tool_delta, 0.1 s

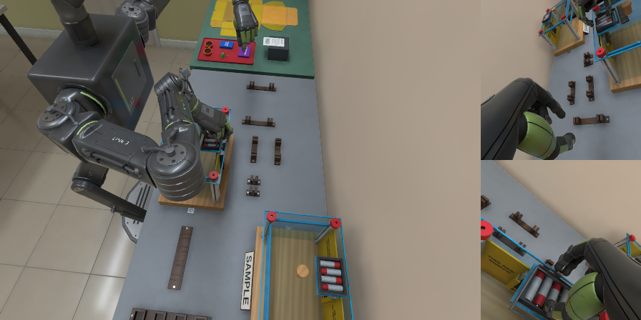R -67 658 535, -1 100 0, 100 1 -5, 43, tips 15 18 124, 23 76 126, 6 76 125, -9 40 66, -21 39 60. L 21 579 904, 3 100 -8, -33 9 94, 13, tips 16 -27 124, 15 -66 126, 6 -43 74, -10 -40 66, -22 -39 59. Base. Camera 892, 2 83 55, 100 -3 0

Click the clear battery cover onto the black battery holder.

R499501503499499500485t500504500i500501500m500500500r500500499l500500499 L500500500t500500500i499501500m500500500r500500500l500500500 B500500500
